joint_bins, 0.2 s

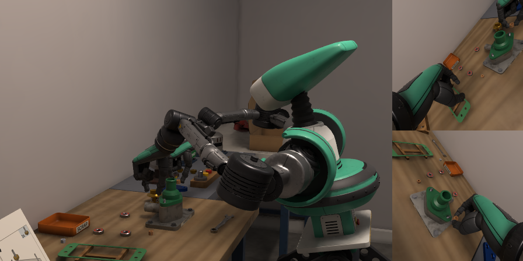R joints 114 52 -90 124 -107 67 -130, 485 -63 115, -1 1 -100, 88 47 -1, 1, tips 15 36 124, 16 60 125, 6 45 63, -10 43 56, -22 42 51. L joints 141 82 -107 132 87 -69 33, 454 226 166, 1 0 -100, -94 34 -1, 15, tips 15 -26 125, 15 -68 126, 6 -43 74, -10 -40 66, -22 -39 60. Torso joints 163. Base. Camera -102 1554 575, 31 -94 -17, -95 -31 1

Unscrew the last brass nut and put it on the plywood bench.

123 151 132 128 149 115 76 0 128 128 128 128 128 128 128 128 128 128 128 128 128 128 128 128 128 128 128 128 128 128 39 128 128 128 128 128 128 128 128 128 128 128 128 128 128 128 128 128 128 128
